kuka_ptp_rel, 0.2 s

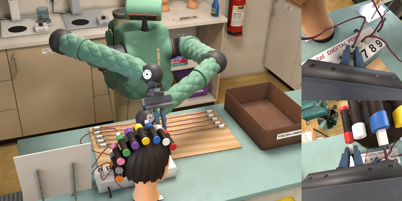R joints -45 142 51 84 -80 61 46, 964 -326 290, 56 -5 -83, -10 -100 0, 12. L joints 106 -7 -108 70 81 -33 41, 882 -439 84, 49 -60 -63, -78 -63 0, 12. Torso joints 510. Base. Camera 2145 -910 1210, -78 35 -52, 41 91 0

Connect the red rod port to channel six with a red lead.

R: PTP_REL {A1 -0.67, A2 0.66, A3 0.11, A4 -1.43, A5 0.44, A6 -0.16, A7 -0.74}
R: GRIP(0.0)
L: PTP_REL {A1 -0.49, A2 0.00, A3 -0.29, A4 0.10, A5 -0.77, A6 0.34, A7 0.54}
L: GRIP(0.0)
